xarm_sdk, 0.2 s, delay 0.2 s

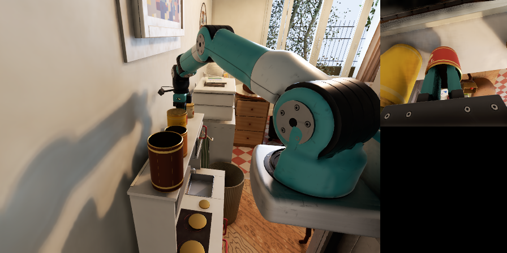R 572 -627 83, 1 0 -100, 0 -100 0, 14. Camera 377 211 421, 16 -89 -43, -98 -18 0
arm.set_servo_cartesian([572.0, -626.5, 83.1, 180.0, -0.4, 0.1])
arm.set_gripper_position(130)

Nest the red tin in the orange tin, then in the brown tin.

arm.set_servo_cartesian([553.6, -620.2, 177.4, 180.0, -0.3, 0.1])
arm.set_gripper_position(190)
